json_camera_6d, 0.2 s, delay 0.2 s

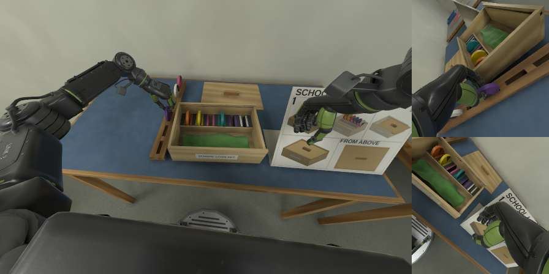R 265 -7 366, 3 75 66, -10 -66 75, 34, tips 15 23 124, 21 71 125, 4 71 125, -13 72 122, -28 74 109. L -182 -134 636, 2 51 86, -100 -6 7, 7, tips 16 -38 123, 24 -60 124, 6 -60 124, -10 -43 56, -22 -42 51. Base. Camera 518, 0 -59 -81
{"right": {"position": [0.265, -0.007, 0.366], "rotation": [-0.995, 0.090, -0.052, -0.099, -0.657, 0.748], "gripper": 0.034, "thumb": [0.015, 0.023, 0.124], "index": [0.021, 0.071, 0.125], "middle": [0.004, 0.071, 0.125], "ring": [-0.013, 0.072, 0.122], "little": [-0.028, 0.074, 0.109]}, "left": {"position": [-0.182, -0.134, 0.636], "rotation": [-0.090, 0.855, -0.510, -0.996, -0.064, 0.067], "gripper": 0.007, "thumb": [0.016, -0.038, 0.123], "index": [0.024, -0.060, 0.124], "middle": [0.006, -0.060, 0.124], "ring": [-0.010, -0.043, 0.056], "little": [-0.022, -0.042, 0.051]}, "base": [0.000, 0.000, 0.000]}

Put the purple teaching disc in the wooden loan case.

{"right": {"position": [0.265, -0.007, 0.366], "rotation": [-0.995, 0.089, -0.053, -0.099, -0.657, 0.747], "gripper": 0.034, "thumb": [0.015, 0.022, 0.124], "index": [0.021, 0.070, 0.125], "middle": [0.004, 0.071, 0.125], "ring": [-0.013, 0.072, 0.122], "little": [-0.028, 0.074, 0.109]}, "left": {"position": [-0.175, -0.167, 0.588], "rotation": [-0.089, 0.856, -0.510, -0.996, -0.064, 0.067], "gripper": 0.000, "thumb": [0.017, -0.052, 0.117], "index": [0.023, -0.053, 0.122], "middle": [0.005, -0.053, 0.121], "ring": [-0.010, -0.042, 0.056], "little": [-0.021, -0.042, 0.051]}, "base": [0.000, 0.000, 0.000]}
